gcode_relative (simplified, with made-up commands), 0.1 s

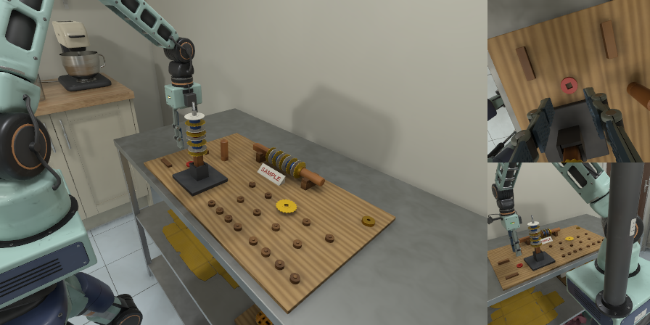R 466 221 110, -1 0 -100, 100 0 -1, 45. Base. Camera 92 -548 510, 54 68 -50, 79 -62 1

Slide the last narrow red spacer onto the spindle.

G91 G1 X0.1 Y0.1 Z-12.0 A0.0 B0.0 C0.0 S39.8
